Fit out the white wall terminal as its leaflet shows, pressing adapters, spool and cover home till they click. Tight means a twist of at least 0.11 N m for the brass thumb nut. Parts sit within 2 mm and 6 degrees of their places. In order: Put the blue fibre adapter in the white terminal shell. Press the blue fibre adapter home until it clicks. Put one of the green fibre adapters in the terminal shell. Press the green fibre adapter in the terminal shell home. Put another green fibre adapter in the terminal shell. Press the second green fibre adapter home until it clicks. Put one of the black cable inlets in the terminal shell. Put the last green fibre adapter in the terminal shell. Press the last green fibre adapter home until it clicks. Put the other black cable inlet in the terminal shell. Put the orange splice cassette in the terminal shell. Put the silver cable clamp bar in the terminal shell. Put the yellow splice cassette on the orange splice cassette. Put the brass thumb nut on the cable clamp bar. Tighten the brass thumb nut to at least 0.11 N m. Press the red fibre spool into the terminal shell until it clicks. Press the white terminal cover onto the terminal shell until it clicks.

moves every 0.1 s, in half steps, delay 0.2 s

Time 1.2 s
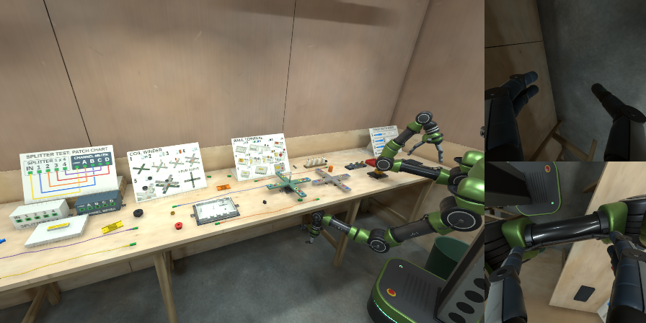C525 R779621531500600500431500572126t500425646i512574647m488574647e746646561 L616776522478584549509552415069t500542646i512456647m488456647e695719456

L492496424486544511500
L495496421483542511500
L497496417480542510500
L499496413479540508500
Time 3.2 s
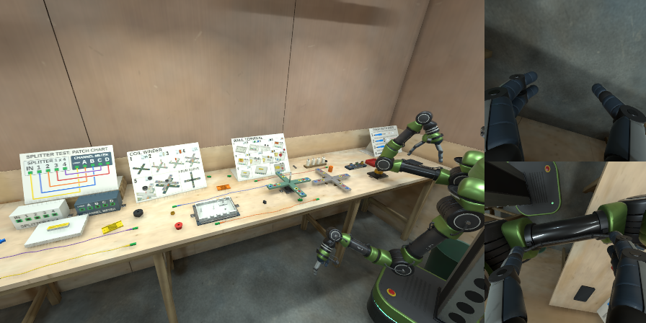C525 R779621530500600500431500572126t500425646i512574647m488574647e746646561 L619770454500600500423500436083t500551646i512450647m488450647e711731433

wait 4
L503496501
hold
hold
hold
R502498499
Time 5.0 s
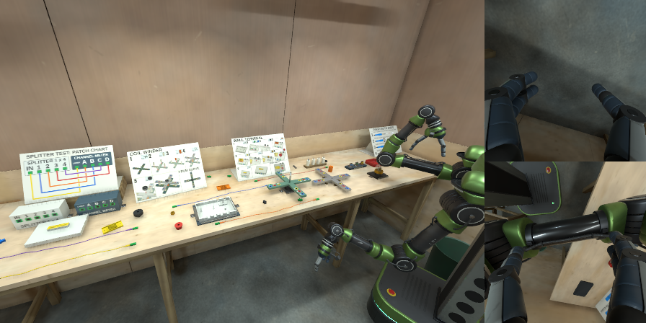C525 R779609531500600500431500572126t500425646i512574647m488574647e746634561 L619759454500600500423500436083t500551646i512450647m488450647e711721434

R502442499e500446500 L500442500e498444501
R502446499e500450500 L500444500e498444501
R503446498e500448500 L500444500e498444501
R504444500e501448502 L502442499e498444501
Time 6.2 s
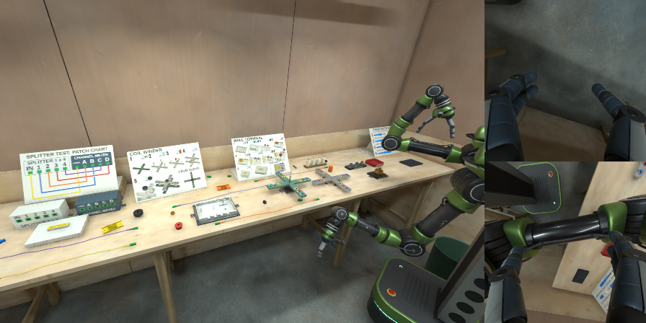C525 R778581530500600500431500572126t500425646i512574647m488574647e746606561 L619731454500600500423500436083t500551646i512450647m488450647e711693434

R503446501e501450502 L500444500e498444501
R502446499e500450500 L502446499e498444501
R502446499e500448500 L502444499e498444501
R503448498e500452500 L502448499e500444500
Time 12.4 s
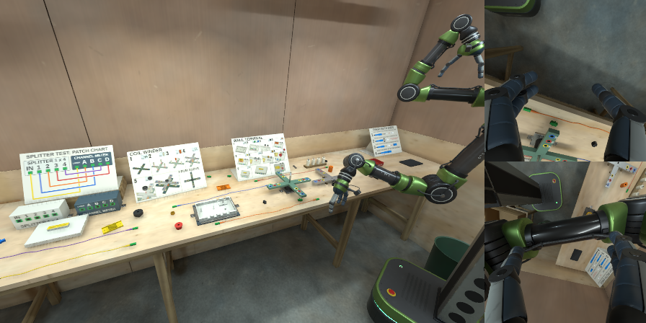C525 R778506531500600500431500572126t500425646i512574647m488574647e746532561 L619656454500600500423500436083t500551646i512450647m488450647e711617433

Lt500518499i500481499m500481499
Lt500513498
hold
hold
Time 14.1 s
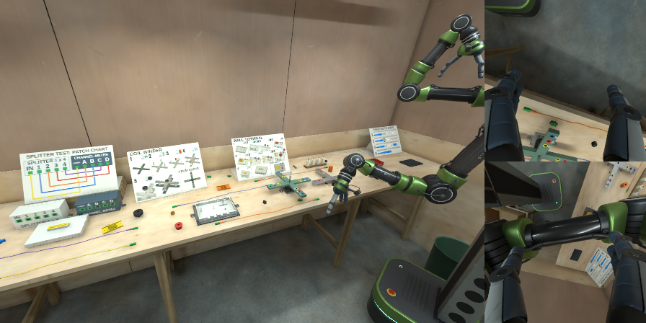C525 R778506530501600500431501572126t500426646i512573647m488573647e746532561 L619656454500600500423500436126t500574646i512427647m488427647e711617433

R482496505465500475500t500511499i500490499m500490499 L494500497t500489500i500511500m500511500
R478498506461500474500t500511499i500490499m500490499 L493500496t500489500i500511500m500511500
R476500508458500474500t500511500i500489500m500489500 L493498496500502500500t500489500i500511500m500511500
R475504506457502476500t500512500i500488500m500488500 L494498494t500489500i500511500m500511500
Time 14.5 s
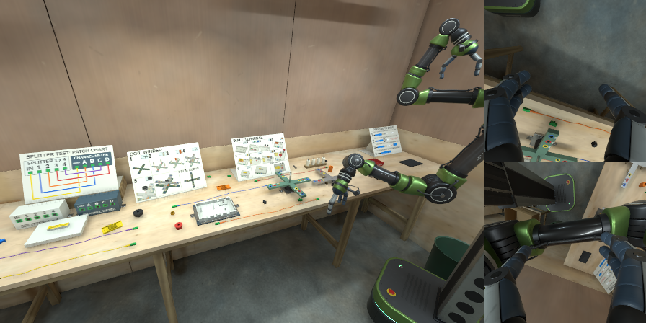C525 R776506531511598485432519571103t500439646i512559647m488559647e747537561 L618656454500600500423500436103t500561646i512441647m488441647e711617433

R475508506457502476500t500513497i500487497m500487497 L494498494t500489498i500511498m500511498
R476512505457504478500t500512493i500488493m500488493 L494498494499502501500t500489494i500511494m500511494
R475516503457506478500t500513486i500487486m500487486 L493500496t500488488i500512488m500512488
R476518502456508480500t500512487i500488487m500488487 L493500496500504500500t500487486i500512486m500512486
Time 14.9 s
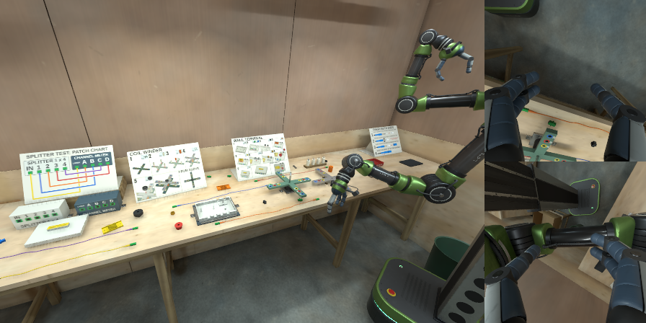C525 R772507531525589462437545563071t500455644i512544645m488544645e750549561 L616656453500600500422500437074t500546645i512455646m488455646e710617433

R476520502456508480500t500511491i500489491m500489491 L491500495t500488490i500511490m500511490
R476520502456510480500t500502499i500499499m500499499 L491498495t500498500i500500499m500500499
R476520502456510483500t500512495i500491497m500491497 L491498495501502501500t500492496i500505498m500505498
R475520503456512483500t500505498i500497499m500497499 L491498495t500499498i500502498m500502498
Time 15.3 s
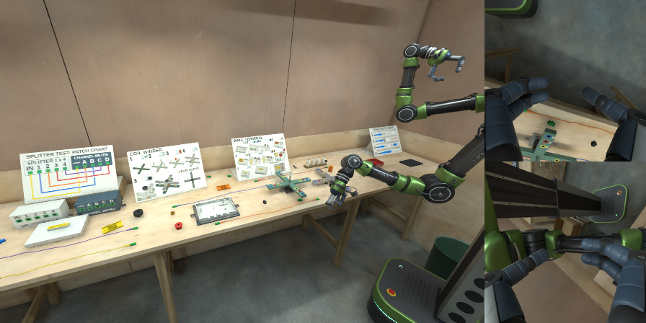C525 R767509531533573440446567552041t500470630i512529631m488529631e754562560 L615657452501600500421500438044t500531631i512470632m488470632e709616434

R472520504456514483500t500511494i500491496m500491496 L491500495499502501500i500502498m500502498
R472520504456516483500t500497502i500501501m500501501 L491500495499504501500t500497499i500503499m500503499
R473520505456516483500t500496502i500502501m500502501 L491500495t500488495i500508497m500508497
R472520506457518484500 L490498493t500499500i500502500m500502500
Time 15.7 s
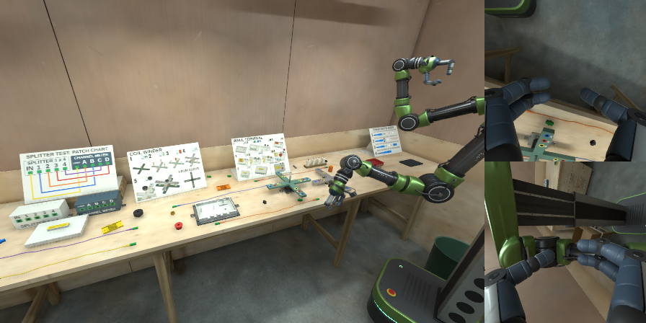C525 R763512531535552422457583536027t500479626i512523629m488523629e760575557 L613657452500600500421500439040t500529629i512472631m488472631e708616433

R470518508457520484500 L490498493500502500500
R470518508457520484500 L491498495500502500500
R469518509460522484500 L491500495500504500500t500502501
R468516511460524484500 L491500495
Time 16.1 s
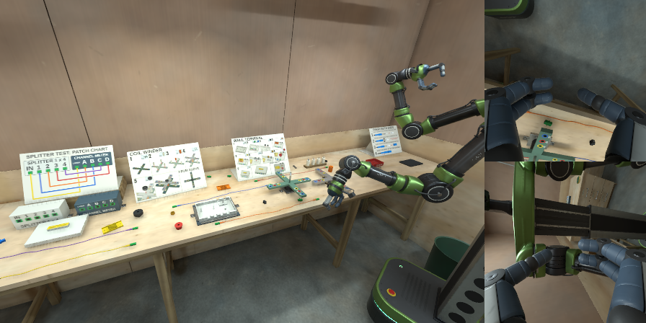C525 R757515532529524407470594515035t500473629i512526630m488526630e769589551 L611657450500600500420500440035t500527629i512475630m488475630e706615433

R466516515460524484500 L491500495
R465516516460526484500 L491500495500502500500
R465516519460526484500 L491498495
R464514521461528485500 L490498493501502501500
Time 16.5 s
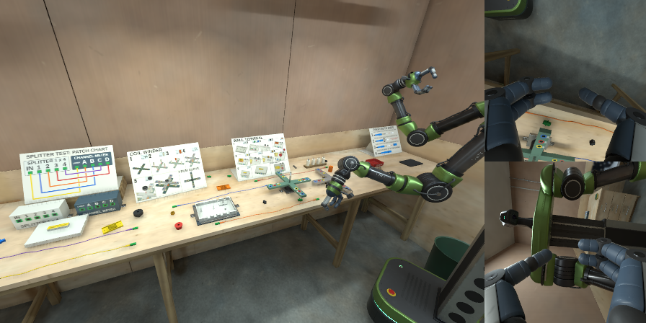C525 R751517534519503402479598498035t500473629i512526630m488526630e774596547 L609657450500600500419500442036t500527629i512475631m488475631e705615433

R464514524463530484500 L490498493501502501500
R464514526464530485500 L491500495500504500500
R463516531466532484500 L491500495
R463516534466532484500 L491500495499504501500
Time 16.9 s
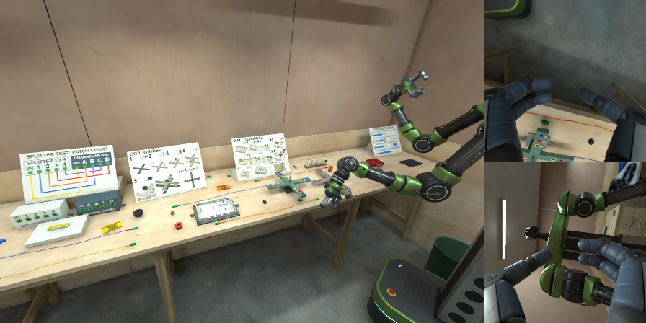C525 R744519538503480402486597480035t500473629i512526630m488526630e782604541 L607657449500600500418500443036t500527629i512475631m488475631e704615433

R463518539466532484500 L491500495
R463518542466532484500 L491498495
R463520545467534482500 L491498495500502500500
R466520548467534482500 L491498495
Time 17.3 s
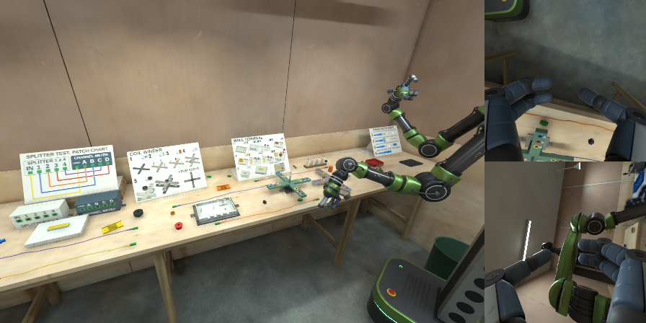C525 R736521545480460410490592461035t500473629i512526630m488526630e790610533 L605658448499600499417499444036t500527629i512475631m488475631e703614433

R466522550468536481500 L491500495500502500500
R466524553468536481500 L491500495
R469526556471536481500 L491498495500504500500
R470528560471536481500 L491498495
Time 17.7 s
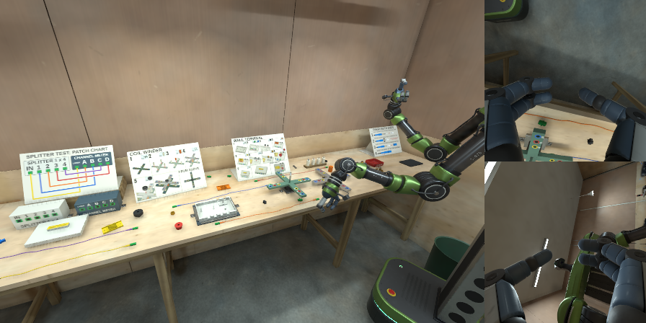C525 R730524552462449423490585449035t500473629i512526630m488526630e794613529 L604658447500600499416499445036t500527629i512475631m488475631e701614433

R473530563471536481500 L491500495
R476532566471536481500 L493500496501502501500
R479534566471536481500 L493500496
R482536568473536480500 L491498495499502501500
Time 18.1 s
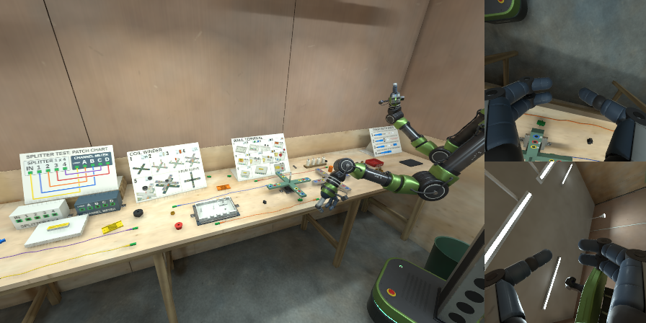C525 R724529563442443442488577437035t500473629i512526630m488526630e799616524 L602658447500600499416500446036t500527629i512475631m488475631e700613433

R486536570473536480500 L491498495499502501500
R491540574474538478500 L491498495
R493542574473538480500 L493500496500502500500
R498544575474538478500 L493500496500504500500
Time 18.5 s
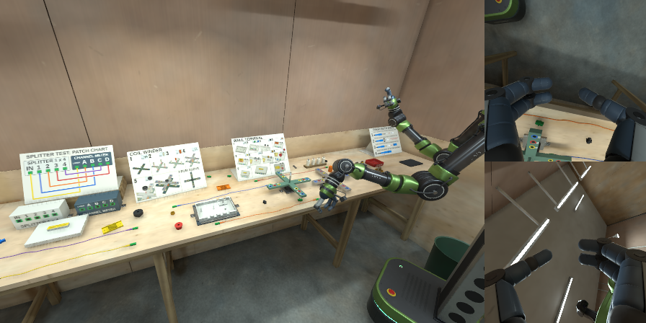C525 R720535574426444464482568429035t500473629i512526630m488526630e803618520 L600658446499600499415499447036t500527629i512475631m488475631e699613433

R502546574474536478500 L493500493
R508548573474536478500 L493498493
R513550573474536478500 L491498495
R518552575474538478500 L493498496500502500500
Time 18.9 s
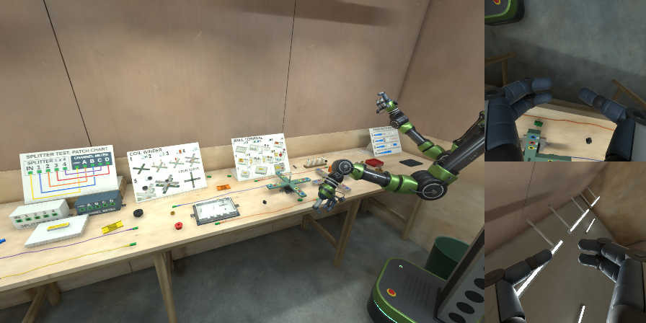C525 R719542588414450489475560424035t500473629i512526630m488526630e805619516 L599658445499600499414499449036t500527629i512475631m488475631e698612433

R522552573473538477500 L493500496
R527556570473538477500 L493500496500502500500
R533556567473536480500 L493500496
R539556567473536480500 L493498496500502503500
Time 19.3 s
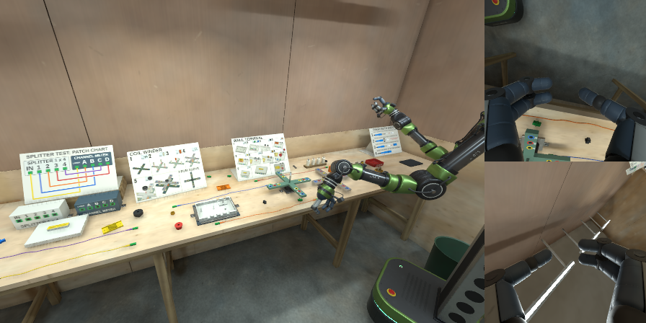C525 R721553602408464518465551422035t500473629i512526630m488526630e808620513 L597659444500600499414499450036t500527629i512475631m488475631e696611433

R543556563471536478500 L493498496500504503500
R548558560473536477500 L493498496
R551560557473534477500 L494498494
R555560552471534478500 L494500494500502500500
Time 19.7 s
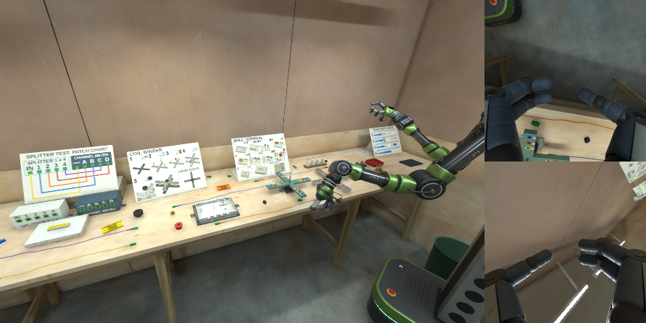C525 R726562612410478538456545422035t500473629i512526630m488526630e809620512 L596659444499600499413498451036t500527629i512475631m488475631e696611433

R559560548471534478500 L494500494
R563560544470534480500 L493500496500502500500
R566560538468534478500 L491498495500502500500
R569560532468534478500 L491498495
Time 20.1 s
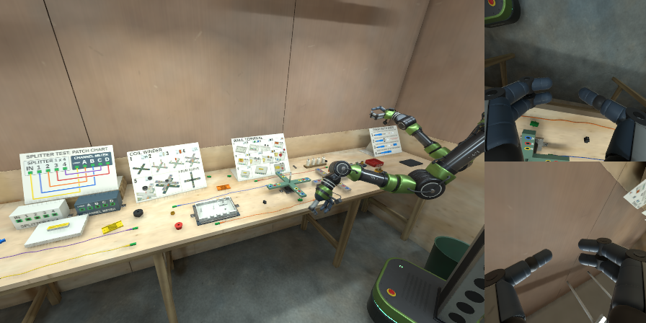C525 R735572622418496556447539425035t500473629i512526630m488526630e811620510 L594659443499600499412499452036t500527629i512475631m488475631e695611433

R571560526467534480500 L494498494500502500500
R575560519467534480500 L494500494
R577560515466534481500 L493500496500502500500
R578558508467532482500 L493498496
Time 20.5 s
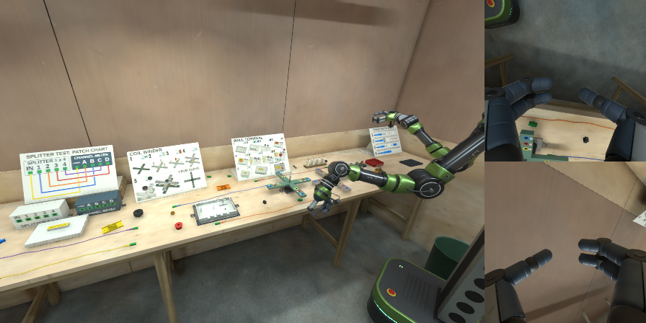C525 R748584628432520571436532430035t500473629i512526630m488526630e811620510 L593659442499600499412499453036t500527629i512475631m488475631e693610433

R581556502467532482500 L493498496499502501500
R580556494464532483500 L493498496
R580554488463532484500 L493500496500504500500
R579552481461532485500 L493500496
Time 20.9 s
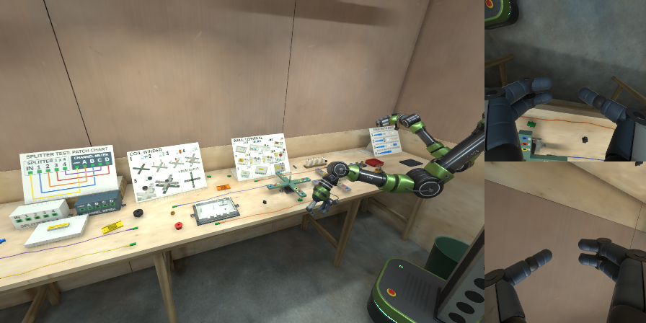C525 R760593629447537576428527436035t500473629i512526630m488526630e812620510 L591659442499600499411498454036t500527629i512475631m488475631e692609433

R577550474463530487500 L494500494
R575548464461530488500 L494498494500502503500
R575548458460530490500 L494498494
R571544451459530491500 L493498496
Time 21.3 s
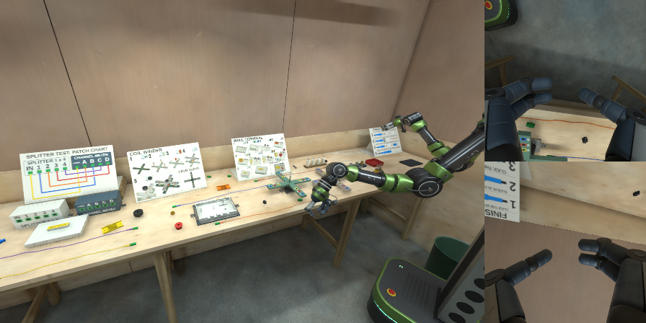C525 R774604625466559573418520446035t500473629i512526630m488526630e812620510 L589660441499600499411498455036t500527629i512475631m488475631e691609432

R567542447459528491500 L491500495500502500500
R562538440457528493500 L491500495
R558536433457526493500 L491498495500502500500
R552532428457526495500 L494498494500502500500
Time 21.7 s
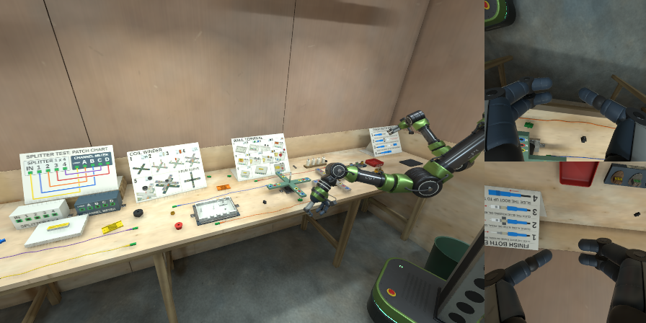C525 R785611618479574564412513455035t500473629i512526630m488526630e812620510 L588660441498600499410498456036t500527629i512475631m488475631e690608432

R546528428459526497500 L494498494
R533518448470518499500 L497500497500502500500
R519510471482510499500 L499498499
R507502490
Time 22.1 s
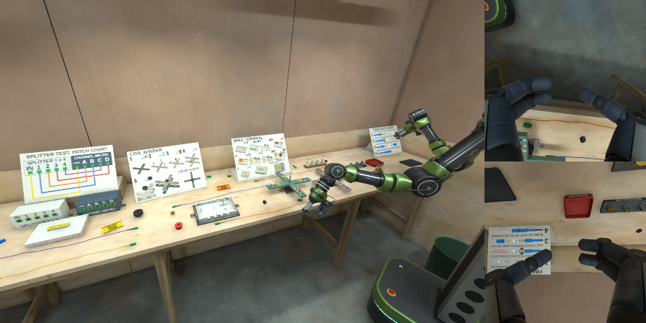C525 R793616606489587547406507466035t500473629i512526630m488526630e812620511 L587660440498600499410498457036t500527629i512475631m488475631e689607432

R503500497
hold
hold
hold
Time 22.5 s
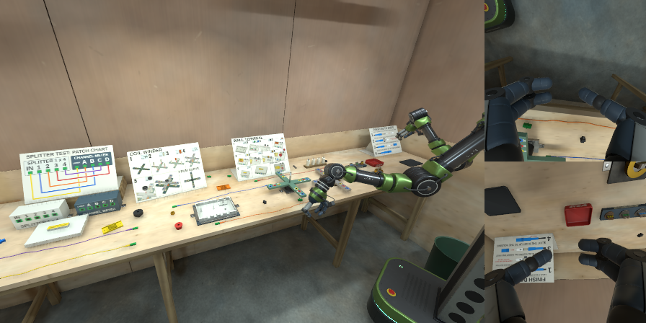C525 R794617604491590543405505468035t500473629i512526630m488526630e811620512 L586660440498600499410498457036t500527629i512475631m488475631e688607432

hold
R506500500 L504498498
hold
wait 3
R507502487494504500500 L501498499
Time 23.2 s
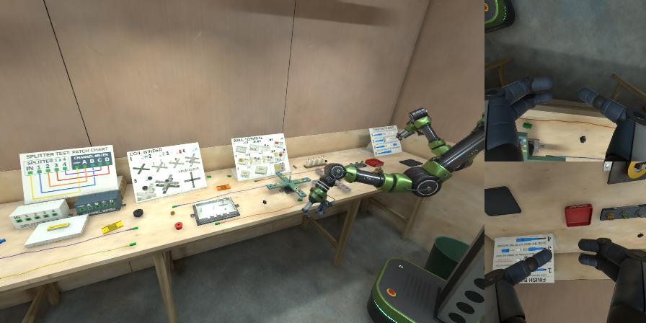C525 R795617604491590543405505468035t500473629i512526630m488526630e811620512 L587660440498600499410498457036t500527629i512475631m488475631e689607432

R511504477490508502500
R511504477490506502500 L500498497
hold
hold
hold
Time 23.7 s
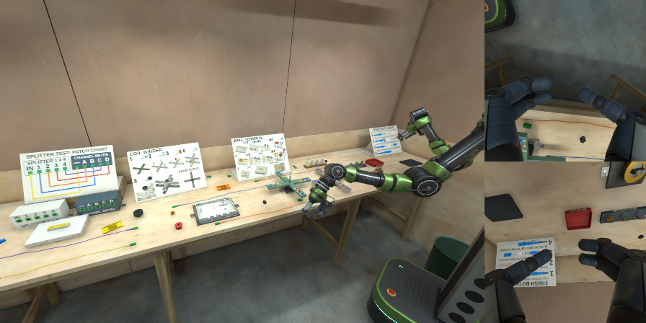C525 R796618601491592539404504471035t500473629i512526630m488526630e811620512 L586660439498600499410498457036t500527629i512475631m488475631e688607432

hold
L501498501
B501503500
B502508499
B504513498
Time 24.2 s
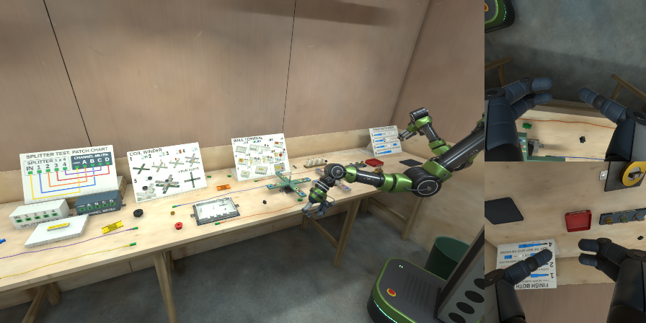C525 R796618601491592538404503471035t500473629i512526630m488526630e811620512 L586660439498600499410498457036t500527629i512475631m488475631e688607432

B505518497
B507524496
B508530495
B510535495
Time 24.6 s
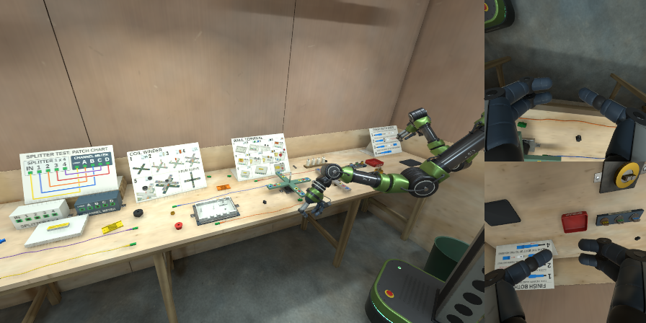C525 R790618597492592538404503472035t500473629i512526630m488526630e805620508 L579659438498600499409498458036t500527629i512474631m488475631e681607429

B511539494
B513543494
B514547493
B515551492
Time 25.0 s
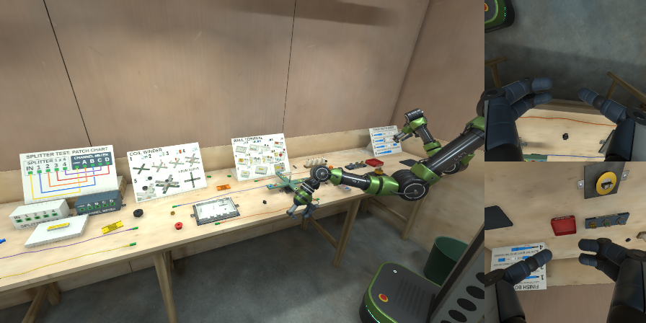C525 R779618590492592538404503473035t500473629i512526630m488526630e794620502 L566660434498600499409498459036t500527629i512474631m488475631e670607425

B515555491
B517559491
B518561491
B518563491
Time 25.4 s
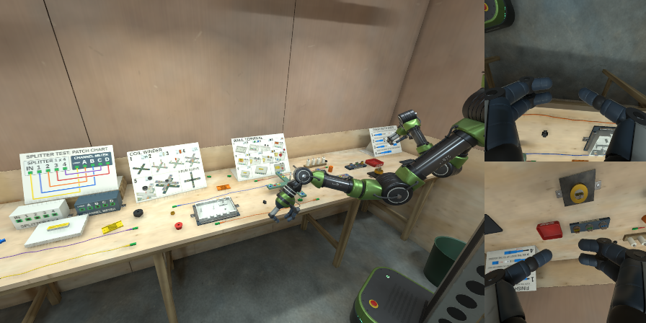C525 R759618578493592539403503476035t500473629i512526630m488526630e770620489 L541660428498600499408498462036t500527629i512474631m488475631e643607415

B519566490
B520568490
B520569490
B520569490
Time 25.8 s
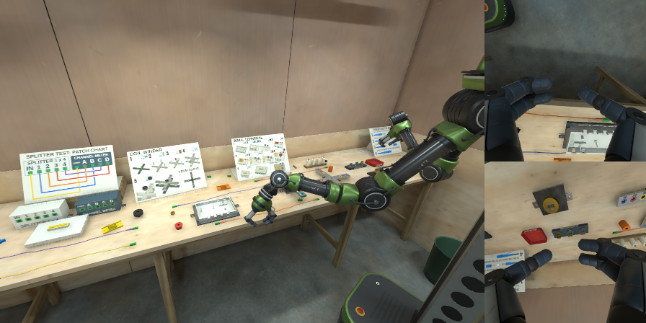C525 R740618567494592539402503479035t500473629i512526630m488526630e751620479 L518660423498600499407498464036t500527629i512474631m488475631e622607408

B520569489
B520569489
B520569489
B520568490
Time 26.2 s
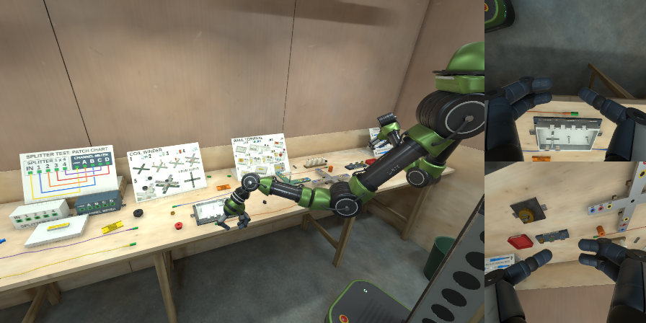C525 R715618554496592539402503482035t500473629i512526630m488526630e724620466 L489660417498600499405498467036t500527629i512475631m488475631e593607399

B520567490
B519565490
B518563490
B517560491
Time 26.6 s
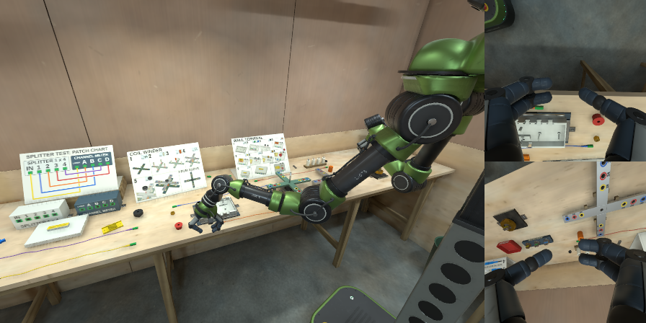C525 R691618543497592539401503485035t500473629i512526630m488526630e697620454 L461660413498600499405498470036t500527629i512474631m488475631e564607392

B517557492
B516554492
B514550492
B513546493
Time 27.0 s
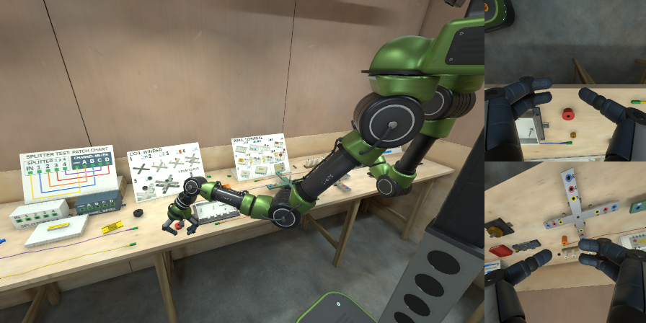C525 R670618533498592539401503487035t500473629i512526630m488526630e673620444 L436660409498600499404498473036t500527629i512475631m488475631e539607385

B512541494
B511537495
B509532495
B508527496
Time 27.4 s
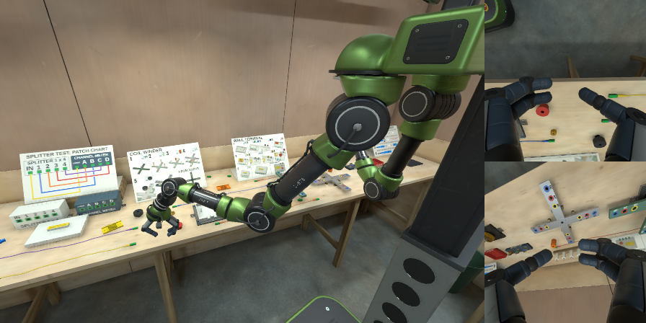C525 R653618526499592539401503489035t500473629i512526630m488526630e654620437 L417660407498600499403498475036t500527629i512474631m488475631e518607381

B506522497
B505517497
B503511498
B501505499
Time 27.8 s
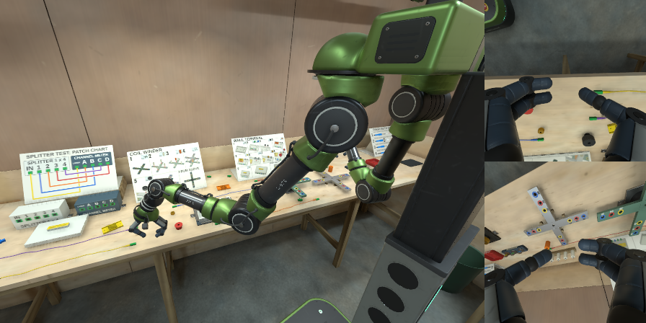C525 R644618523499592539401503491035t500473629i512526630m488526630e643620433 L407660406498600499403498476036t500527629i512475631m488475631e506607379

B501503500
B502505499
B503511498
B505517497
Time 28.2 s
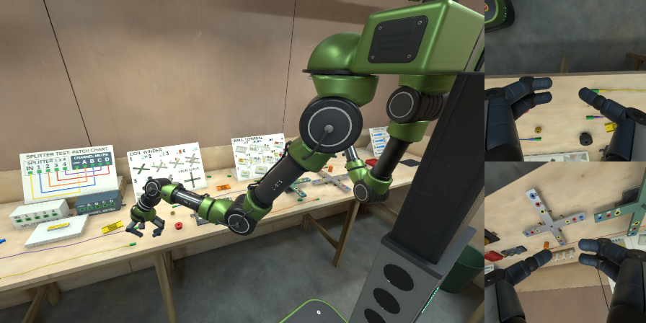C525 R643618522499592539400503491035t500473629i512526630m488526630e639620432 L405659406498600499403498476036t500527629i512474631m488475631e502607378

B507522497
B508527497
B509532496
B511537494
